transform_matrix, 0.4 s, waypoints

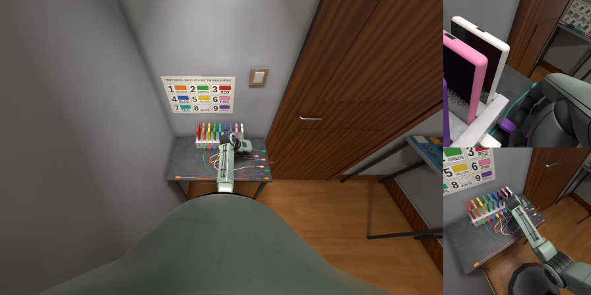R 670 -123 812, 22 7 -97, 17 -99 -3, 2, tips 22 41 128, 26 70 132, 8 54 76, -13 51 68. Base. Camera 101 1 1644, 58 1 -82, 2 -100 0
matrix: 0.961 0.169 0.221 0.670 0.157 -0.985 0.069 -0.123 0.229 -0.031 -0.973 0.812; gripper: 0.002; thumb: 0.022 0.041 0.128; index: 0.026 0.070 0.132; middle: 0.008 0.054 0.076; ring: -0.013 0.051 0.068
base: 0.000 0.000 0.000

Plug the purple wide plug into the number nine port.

matrix: 0.959 0.173 0.225 0.685 0.161 -0.984 0.071 -0.119 0.234 -0.032 -0.972 0.814; gripper: 0.000; thumb: 0.026 0.061 0.118; index: 0.028 0.051 0.121
